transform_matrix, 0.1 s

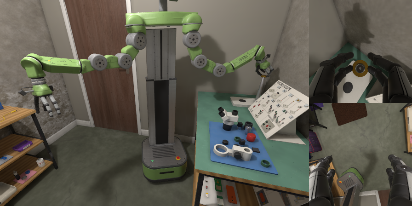R 432 -697 997, 15 2 -99, -58 -81 -10, 126, tips 18 -74 147, 18 74 147, -18 74 147, -18 -74 147. L 85 860 1042, -18 65 -74, 96 27 0, 31, tips 18 24 146, 18 -24 147, -18 -26 147, -18 25 147. Base. Camera 1175 -187 1348, -90 9 -42, 11 99 -3
right matrix: 0.803 -0.578 0.146 0.432 -0.587 -0.809 0.023 -0.697 0.105 -0.105 -0.989 0.997; gripper: 0.126; thumb: 0.018 -0.074 0.147; index: 0.018 0.074 0.147; middle: -0.018 0.074 0.147; ring: -0.018 -0.074 0.147
left matrix: -0.201 0.963 -0.178 0.085 0.715 0.269 0.645 0.860 0.669 0.003 -0.743 1.042; gripper: 0.031; thumb: 0.018 0.024 0.146; index: 0.018 -0.024 0.147; middle: -0.018 -0.026 0.147; ring: -0.018 0.025 0.147
base: 0.000 0.000 0.000

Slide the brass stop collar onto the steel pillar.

right matrix: 0.803 -0.578 0.146 0.431 -0.587 -0.809 0.025 -0.697 0.104 -0.106 -0.989 0.997
left matrix: -0.201 0.963 -0.178 0.085 0.715 0.269 0.645 0.859 0.669 0.002 -0.743 1.034; thumb: 0.018 0.024 0.147; middle: -0.018 0.000 0.138; ring: -0.018 0.001 0.138
